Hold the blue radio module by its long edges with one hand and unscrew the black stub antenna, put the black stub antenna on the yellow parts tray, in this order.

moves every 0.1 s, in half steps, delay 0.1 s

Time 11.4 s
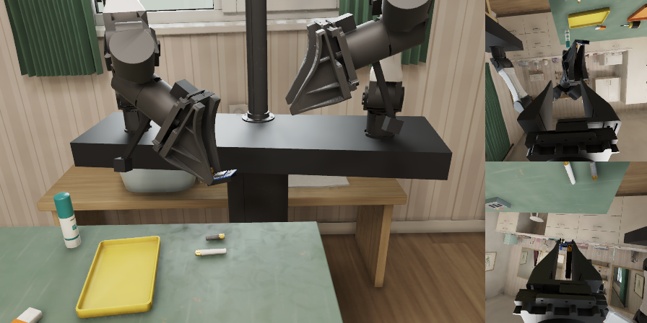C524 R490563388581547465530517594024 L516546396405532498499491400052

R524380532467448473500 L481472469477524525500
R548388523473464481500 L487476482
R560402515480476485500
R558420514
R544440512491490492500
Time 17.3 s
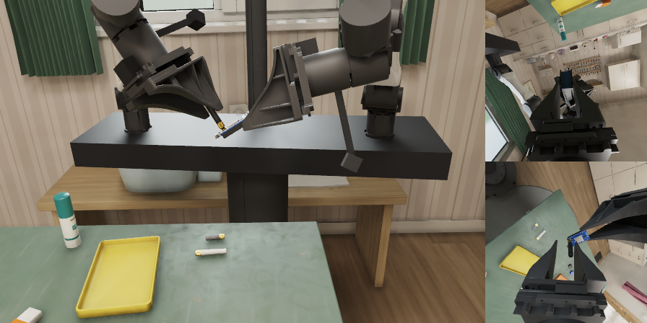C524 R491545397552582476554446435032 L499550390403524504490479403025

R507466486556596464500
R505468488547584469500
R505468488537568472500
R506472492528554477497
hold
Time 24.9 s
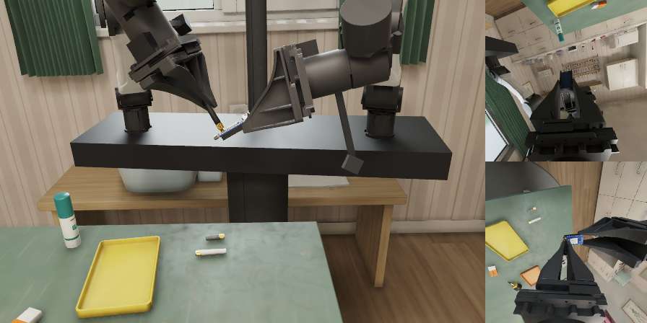C524 R492544395550583475585448496007 L499550389403524502492477403025

R490480498395334549500
R493470495394334547500
R495466494391332547500
R498460494389332546500
R502456493389332546500
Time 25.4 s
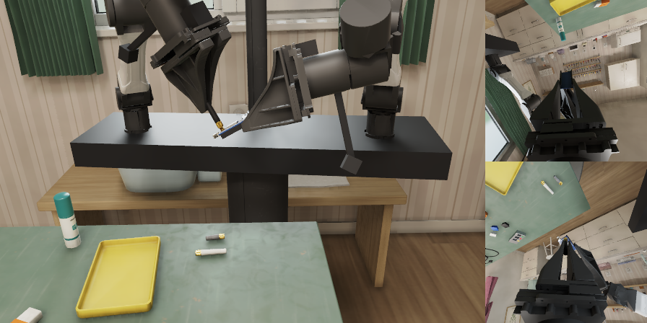C524 R489545395548584476546499589007 L498550390403523505490478403025

R507456489388332544500
R510456487388332544500
R513458487394338542500
R514462488416372534500
hold
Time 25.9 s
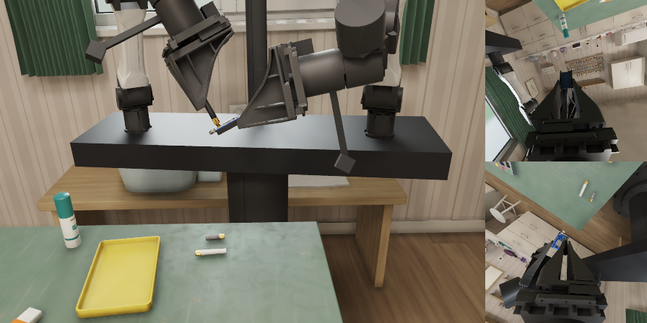C524 R488542394550583474458549576007 L497549391403522507488478403025

hold
R513474497477470504500
hold
R510478502493496495517
R515488503518530485500
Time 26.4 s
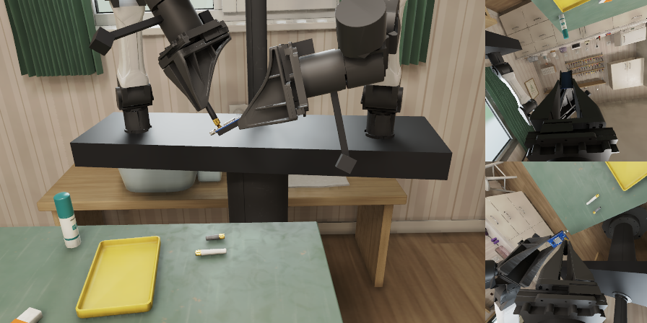C524 R489542394549583474441554561011 L498550391403523506489478403025

R519498505547572471500
R520504502572610461500
R515518503591636453500
R509532508602650451500
R509532514607658447500
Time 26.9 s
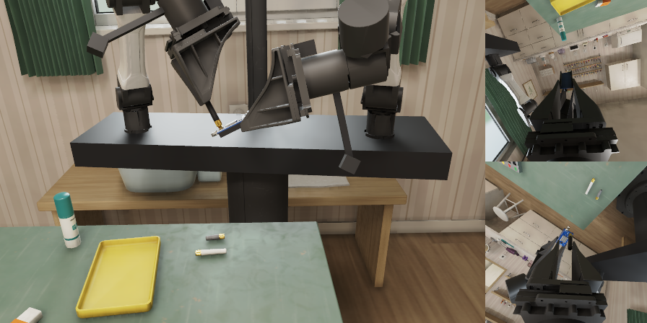C524 R490541391551581472491537592024 L498550390403524504491478403025

R507526520610662447500
R504522523613664447500
R502526524614664449500
R504528523615664448500
R506508523611662446500
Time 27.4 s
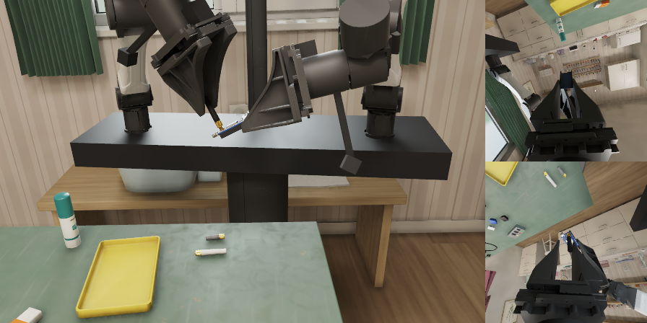C524 R490544392551582473572477566024 L498550390403524504491478403025

R510480518603662442500
R513476515600660442500
R512462508594662444500
R511454501590662445500
R509454492590664445500
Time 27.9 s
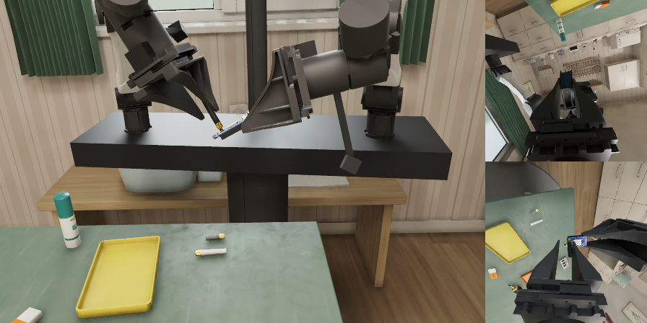C524 R490546396550584477580445475024 L498550390403524504491478403025

R509460489590664445500
R510466487587658448500
R506472485568624459500
R501476483545586470483
hold
